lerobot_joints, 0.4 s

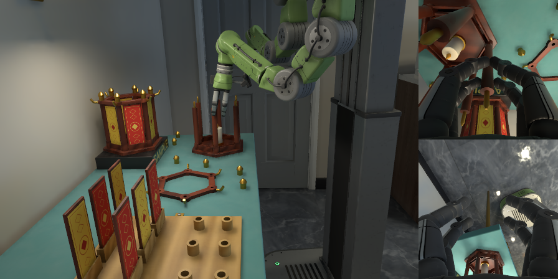R joints 80 -13 69 54 124 143 -111, 152 -616 191, 0 0 -100, -90 43 0, 51, tips 18 -33 147, 18 33 147, -18 32 146, -18 -32 146. L joints -51 -1 29 92 115 145 72, 372 -120 174, 18 -4 -98, 13 99 -1, 0, tips 18 8 146, 18 -5 146, -18 -18 146, -18 16 146. Torso joints 820. Base. Camera 422 1071 455, 0 -95 -31, -100 2 -6
{"right_j1.pos": 80.5, "right_j2.pos": -12.6, "right_j3.pos": 68.7, "right_j4.pos": 54.4, "right_j5.pos": 124.1, "right_j6.pos": 142.8, "right_j7.pos": -110.8, "right_grip.pos": 40, "right_thumb_x.pos": 18.3, "right_thumb_y.pos": -33.4, "right_thumb_z.pos": 146.6, "right_index_x.pos": 18.4, "right_index_y.pos": 33.2, "right_index_z.pos": 146.5, "right_middle_x.pos": -18.4, "right_middle_y.pos": 32.5, "right_middle_z.pos": 146.4, "right_ring_x.pos": -18.4, "right_ring_y.pos": -32.4, "right_ring_z.pos": 146.3, "left_j1.pos": -51.2, "left_j2.pos": -0.5, "left_j3.pos": 29.0, "left_j4.pos": 91.6, "left_j5.pos": 114.6, "left_j6.pos": 145.4, "left_j7.pos": 72.3, "left_grip.pos": 0, "left_thumb_x.pos": 18.4, "left_thumb_y.pos": 8.0, "left_thumb_z.pos": 145.9, "left_index_x.pos": 18.4, "left_index_y.pos": -5.0, "left_index_z.pos": 145.8, "left_middle_x.pos": -18.4, "left_middle_y.pos": -17.6, "left_middle_z.pos": 146.3, "left_ring_x.pos": -18.4, "left_ring_y.pos": 15.8, "left_ring_z.pos": 146.4, "t1.pos": 820.3, "forward.pos": 0.0, "left.pos": 0.0, "turn_left.pos": 0.0}

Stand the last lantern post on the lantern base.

{"right_j1.pos": 80.5, "right_j2.pos": -12.5, "right_j3.pos": 68.7, "right_j4.pos": 54.3, "right_j5.pos": 124.1, "right_j6.pos": 142.8, "right_j7.pos": -110.8, "right_grip.pos": 40, "right_thumb_x.pos": 18.3, "right_thumb_y.pos": -33.9, "right_thumb_z.pos": 146.5, "right_index_x.pos": 18.4, "right_index_y.pos": 33.1, "right_index_z.pos": 146.6, "right_middle_x.pos": -18.4, "right_middle_y.pos": 32.4, "right_middle_z.pos": 146.3, "right_ring_x.pos": -18.4, "right_ring_y.pos": -32.8, "right_ring_z.pos": 146.1, "left_j1.pos": -51.2, "left_j2.pos": -0.3, "left_j3.pos": 27.2, "left_j4.pos": 92.1, "left_j5.pos": 116.4, "left_j6.pos": 143.2, "left_j7.pos": 74.2, "left_grip.pos": 0, "left_thumb_x.pos": 18.4, "left_thumb_y.pos": 5.9, "left_thumb_z.pos": 145.0, "left_index_x.pos": 18.4, "left_index_y.pos": -1.8, "left_index_z.pos": 144.7, "left_middle_x.pos": -18.4, "left_middle_y.pos": -13.2, "left_middle_z.pos": 145.0, "left_ring_x.pos": -18.4, "left_ring_y.pos": 11.1, "left_ring_z.pos": 144.9, "t1.pos": 820.3, "forward.pos": 0.0, "left.pos": 0.0, "turn_left.pos": 0.0}
